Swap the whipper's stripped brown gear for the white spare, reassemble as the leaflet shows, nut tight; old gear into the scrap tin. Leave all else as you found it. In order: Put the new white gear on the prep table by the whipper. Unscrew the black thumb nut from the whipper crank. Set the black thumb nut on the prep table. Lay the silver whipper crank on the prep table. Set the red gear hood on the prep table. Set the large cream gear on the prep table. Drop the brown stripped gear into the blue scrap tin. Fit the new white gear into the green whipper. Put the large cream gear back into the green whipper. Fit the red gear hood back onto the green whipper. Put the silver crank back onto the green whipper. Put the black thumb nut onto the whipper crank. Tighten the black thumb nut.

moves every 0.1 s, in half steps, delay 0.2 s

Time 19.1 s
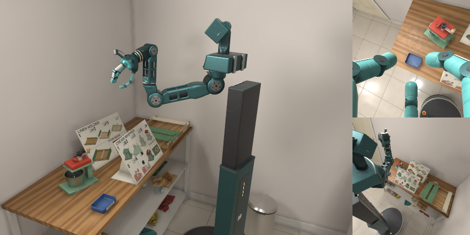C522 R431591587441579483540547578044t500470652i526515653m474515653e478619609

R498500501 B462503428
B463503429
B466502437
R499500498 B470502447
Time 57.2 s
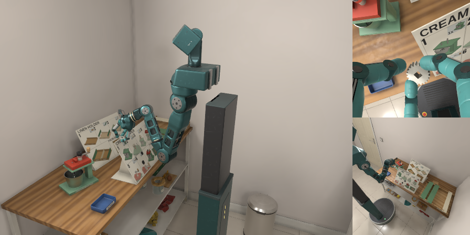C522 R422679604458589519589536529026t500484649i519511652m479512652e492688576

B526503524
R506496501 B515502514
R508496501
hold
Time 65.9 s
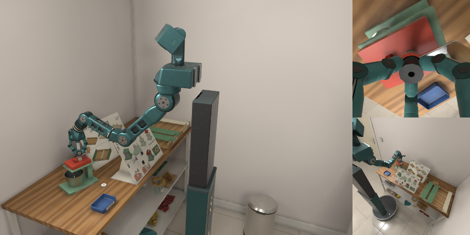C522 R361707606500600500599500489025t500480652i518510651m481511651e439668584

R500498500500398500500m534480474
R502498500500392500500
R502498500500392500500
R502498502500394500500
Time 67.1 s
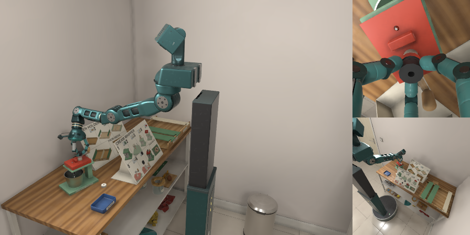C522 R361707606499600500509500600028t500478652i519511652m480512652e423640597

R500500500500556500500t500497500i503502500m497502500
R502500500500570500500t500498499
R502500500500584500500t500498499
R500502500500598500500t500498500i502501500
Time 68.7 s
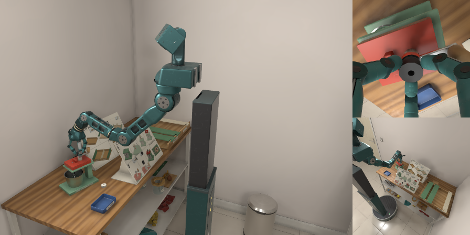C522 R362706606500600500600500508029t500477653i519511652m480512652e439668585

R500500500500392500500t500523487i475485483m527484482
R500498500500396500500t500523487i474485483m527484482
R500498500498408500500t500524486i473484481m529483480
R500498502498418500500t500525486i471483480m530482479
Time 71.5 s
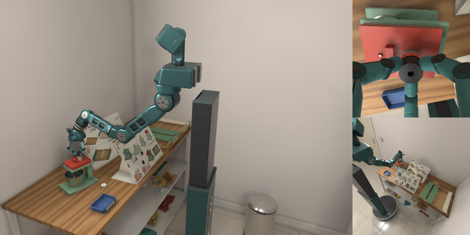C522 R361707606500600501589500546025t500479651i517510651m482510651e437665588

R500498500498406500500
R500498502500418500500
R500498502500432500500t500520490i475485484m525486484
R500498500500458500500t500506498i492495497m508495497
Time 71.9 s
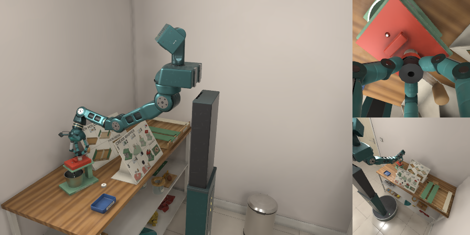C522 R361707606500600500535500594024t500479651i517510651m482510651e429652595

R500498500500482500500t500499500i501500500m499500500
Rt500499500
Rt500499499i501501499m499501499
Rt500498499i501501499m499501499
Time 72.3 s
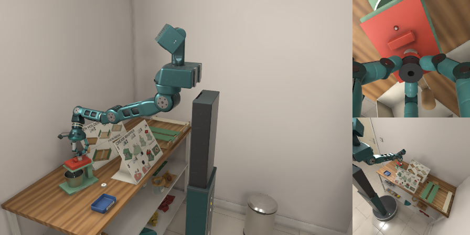C522 R361706606499600500509500600028t500477651i519511652m480511652e423640597

hold
R500500500500506500500i501501500m499501500
R500500500500532500500
R502500500500558500500t500501500
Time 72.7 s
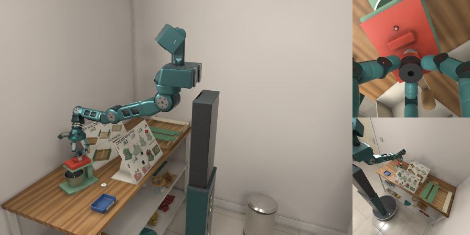C522 R361706606499600500510500599032t500475651i520512651m479512651e423640597

R502500500500572500500t500499501i502501501m499501501
R502500500500586500500t500498501i503502501m498501501
R500500500500600500500t500498501
R500500498500606502500t500498501
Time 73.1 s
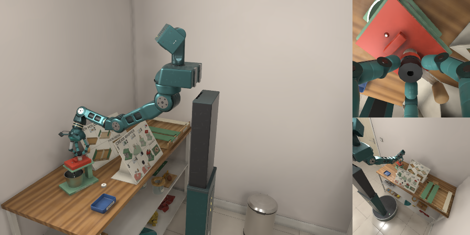C522 R361706607500600501551499586034t500475651i521512651m478513651e429652595

R500500498500606502500m499501501
R501502496500606500500
R500500498500598500500t500502501i498499501m502499501
R498500498500562502500t500504500i497498500m504498500
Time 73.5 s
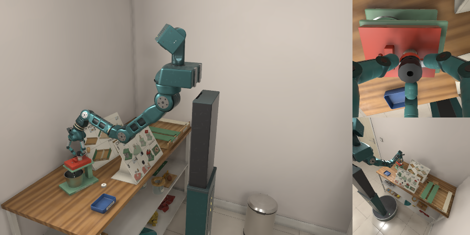C522 R362706607500600500597500525038t500473652i523514652m476514652e437665588

R498500498500524502500t500505500i496498500m505497500
Rt500505500i496497500m505497500
R502500500500490498500t500504499i495497499m505497498
R502500500500452498500t500512494i485491492m516491491
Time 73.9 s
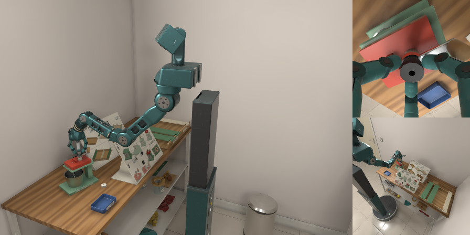C522 R361706606499600500599501487031t500477652i521512652m480512653e439668584

R502502500502414498500t500517491i478488487m522487486
R500500502500396500500t500515493i481489489m519489489
R500498502500392500500t500518491i478487486m522487486
R500498502500392500500t500522488i473484482m527484482
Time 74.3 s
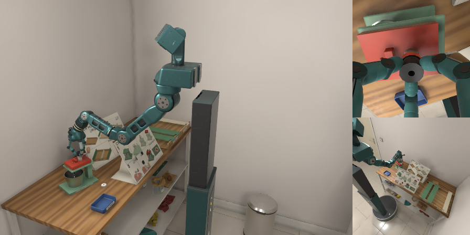C522 R361706606500600501596499529025t500479651i519511652m482510651e438667587

R500498502498394500500t500523487i471483480m529483480
R500498502498404500500t500524487
R500498502500416500500i470483479m530483479
R500498502500434500500t500515493i481489489m520489489
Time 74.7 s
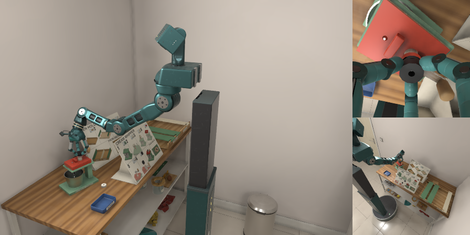C522 R361706606500600501548499588025t500480651i518510651m482510651e431656594

R500498502500462500500t500503499i497498499m504498499
R500498502500484500500t500499500i501500500m499500500
Rt500499500i501501500m499501500
R500500502500510498500t500499499i501501499m499501499
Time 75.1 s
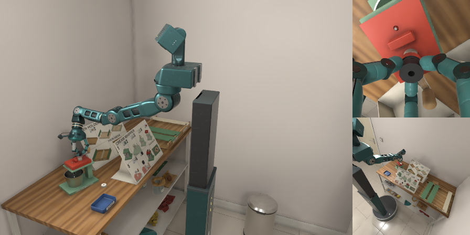C522 R361706606499600501510499599027t500479652i519511652m481511652e424642597

R500500502500538500500t500498499i502501499m498501499
R500500500498562500500t500498500i502501500m498501500
R502500498498576500500t500498500
R500500500500590500500t500499500
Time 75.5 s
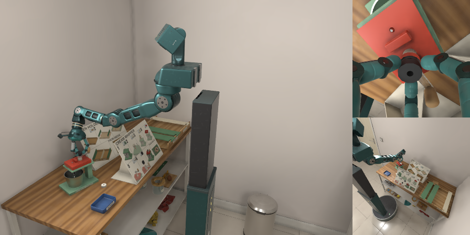C522 R361706606500600501527499596032t500476651i521512651m479512651e425645596

R500502498500600502500t500499500i502501500m498501500
R500500498500606502500t500498501i502501501
R502500498500606500500i502501501m498501501
R500500498500606500500t500498501
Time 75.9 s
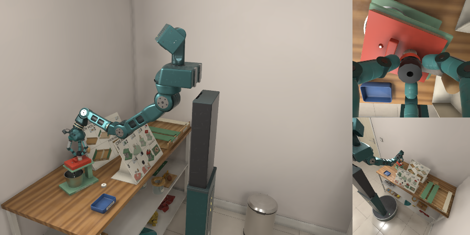C522 R361706607500600500582500557035t500474651i522513651m478513652e434660592

R498500498500592502500t500503500i497498500m503498500
R498500498500552502500t500504500i496498500
R500500498502518500500t500505500i496498500m504497500
Rt500504500i496498500m504498500
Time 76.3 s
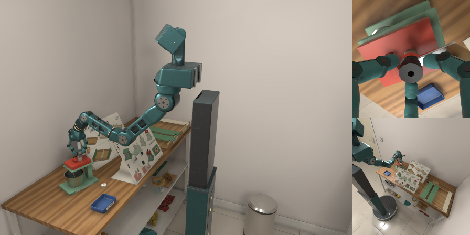C522 R361706606499600500600501491035t500474652i522513652m478513652e439668585

R502500500500484498500t500504498i494496497m506496497
R500500500500442498500t500513494i482490491m517490491
R500500500500408498500t500519490i475486485m524486485
R500500502500396500500t500520490i475485484m525486484
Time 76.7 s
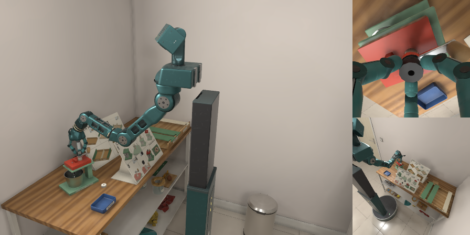C522 R361706606500600501600500497028t500478652i519511652m481511652e439668584

R500498502498394500500t500523487i471483479m529483480
R500498502500392500500t500526485i468481476m532481476
R500498502500398500500t500527484i467481474m533481475
R500498500500410500500
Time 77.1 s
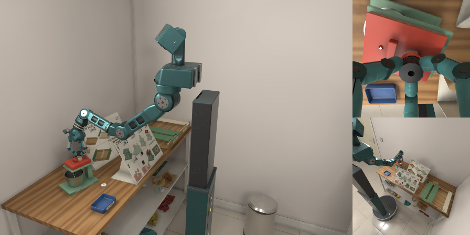C522 R361706606500600501574499567025t500479651i518510651m482510651e435662591

R500498502500418500500
R500498502498438500500t500514494i481489490m519489490
R500498500500468500500t500500501i500500501m501500500
R500498500500488500500t500499500i501500500m499500500
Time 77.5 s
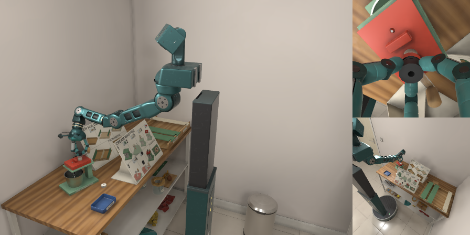C522 R361706606499600501518500598024t500480651i518510651m482510651e426647596

Rt500499500i501501500m499501500
R500500502500516498500t500499499i501501499m499501499
R500500502500544498500t500498499i502501499m499501499
R500500500500564500500t500498499
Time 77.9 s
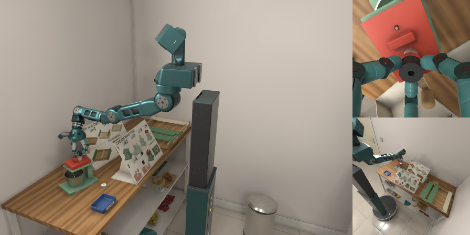C522 R361706606499600500510500599030t500477652i520511652m480512652e423640597

R502500500500580502500
R502500500500594502500
R502502498500602500500t500501500
R501502496500606500500t500500501i501501501m499501501
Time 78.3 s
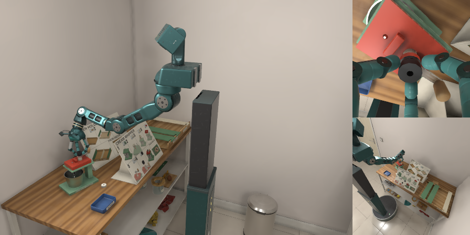C522 R361706607500600501558500582033t500475651i521512651m479512651e430654594

R498500498500606500500
R500500498500606502500
R500500498500584502500t500502501i497498501m503498501
R500500498500544500500t500503501
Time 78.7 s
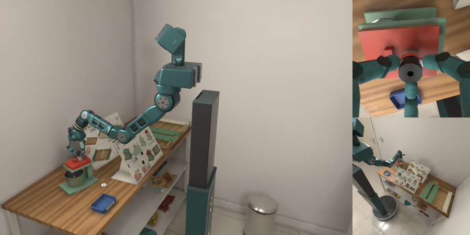C522 R361706607500600500598500517035t500475651i522513652m478513652e437666588

R498500500500514500500i496498500
R500500500t500502499i496498498m504498498
R500500500502476498500t500513494i483490491m517490491
R500500500502434498500t500522489i472484482m528484482
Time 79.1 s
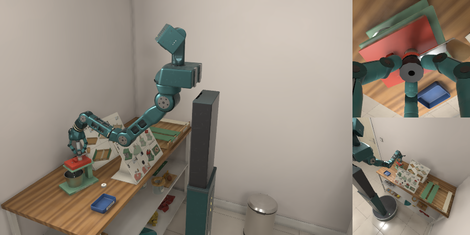C522 R361706606499600500599501487030t500477653i520512653m480512653e439668584

R500500502500404500500t500526486i468482478m532482478
R500498502500394500500t500525486i468482477m531482477
R500498502500392500500i470482478m530482478
R500498502498392500500t500523487i471483479m529483479
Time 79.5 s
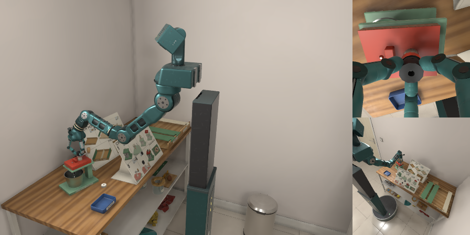C522 R361706606500600501593500537025t500479651i518510651m482510651e438666588

R500498502498400500500i471483480m529483480
R500498502500412500500
R500498502500422500500t500520490i474485483m527485483
R500498500500444498500t500510496i487493494m513493494
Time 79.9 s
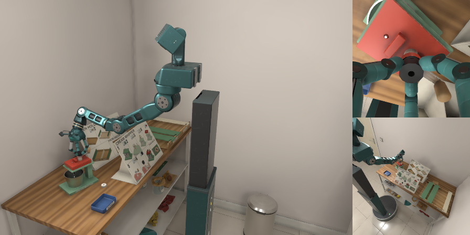C522 R361706606499600501542500591025t500480651i518510651m482510651e430654594

R500498500500472498500t500499500i500500501m500500501
Ri501500500m499500500
R500500500500498500500t500499499i501501499m499501499
Rt500499499i501501499m499501499
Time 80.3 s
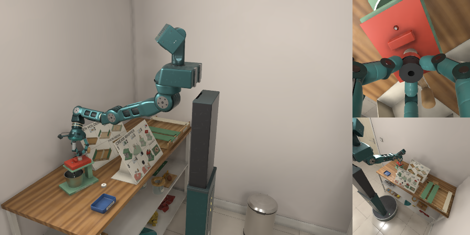C522 R361706606499600501510499599028t500478652i519511652m481511652e424641597

Rt500497500i502501500m498501500
Rt500497500i502501500m498501500
R500500502500520500500t500499500
R500500500500550500500t500499500i502501500m498501500
R502500500498568500500t500499501i502501501
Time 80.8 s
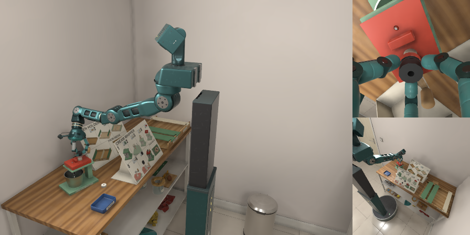C522 R361706606499600501511499599034t500474651i521512652m478513652e423641597

R502500500498582500500t500498501i502501501m498501501
R502500500500596500500t500498501
R502502498500604502500i501501500
R500500498500606502500
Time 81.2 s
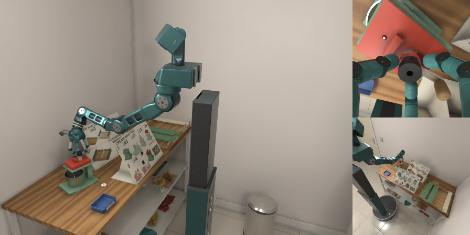C522 R361706607500600500561500579038t500473652i523513653m476514652e430654594

R501500496500606500500
R498500498500604500500t500501500i499499500m501499500
R498500498500576502500t500505500i496497500m505497500
R498500498500538500500
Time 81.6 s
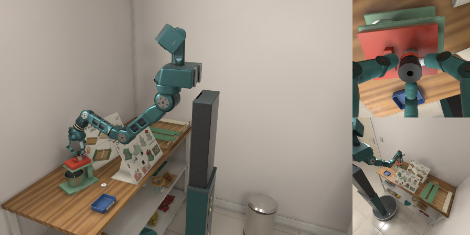C522 R362706606500600500599500513039t500472652i524514652m476514653e438666587

R500500500t500505500i496497500m505497500
R502500502502500500500t500502500i497498499m503498499
R502500500502468500500t500509496i488493494m513493494
R502500500500426498500t500516492i479488488m522487487
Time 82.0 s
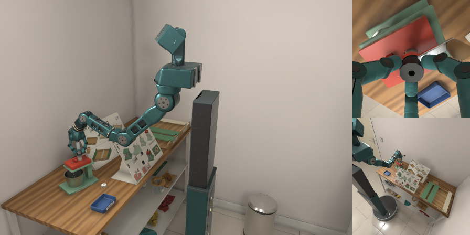C522 R361706606500600500599500487030t500478652i520512653m480512653e439668584

R500500502500400498500t500515493i482489490m519489489
R500500502500392500500t500516492i480489489m520488488
R500498502500392500500t500518491i477486486m524486485
R500498502498392500500t500521489i473484483m527484482
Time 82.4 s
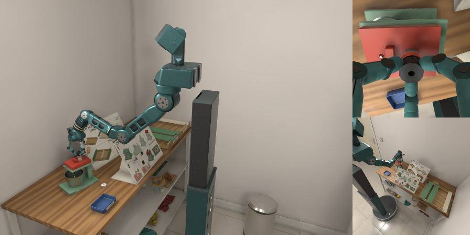C522 R361706606500600501592499540026t500479651i518511652m482510652e437665588

R500498502498400500500t500522488i473484482m528484481
R500498502498414500500
R500498502500424500500t500517491i478487487m523487486
R500498500500448500500t500507497i491495496m509495496
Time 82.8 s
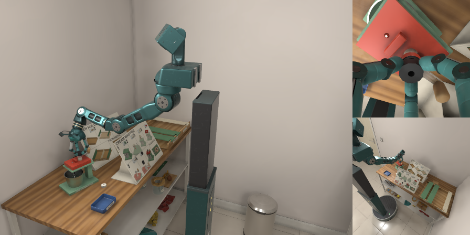C522 R361706606500600501539499592025t500479651i518510651m482510652e430653594

R500498500500476500500t500499500i501500500m499500500
Rt500499500
R500500502500502498500t500498500i501501500m499501500
R500500502500526498500t500498500i501501500m499501500
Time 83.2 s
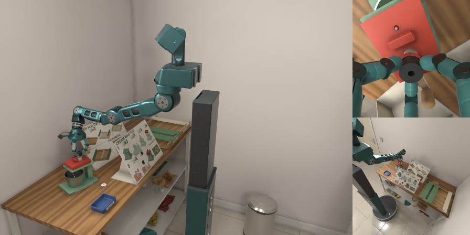C522 R361706606499600501509500600028t500478652i519511652m481511652e424641597

R500500500500554500500t500497500i503502500m497502500
R502500498500570502500
R502500500498584502500i502501500
R502500500498598500500t500499500i502501500m498501500
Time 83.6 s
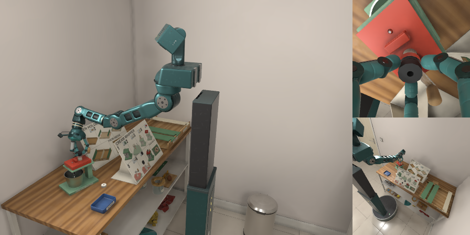C522 R361706606500600501535499594034t500475652i521512652m478512652e427648596

R500500498500604500500t500499500
R501500496500606500500
R500502498500608500500t500499500i501501500
R500502498500602502500t500501500i499499500m502499500
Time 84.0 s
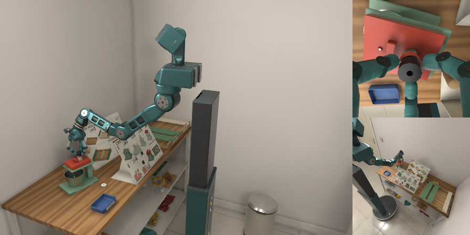C522 R361706607500600500588500547038t500473652i523513652m476514652e435662591

R498500498500568502500t500503500i497498500m504498500
R500500498500530500500t500503500
Rt500503501i497498501m504498500
R500500500502496498500t500503501i497498501m503498500
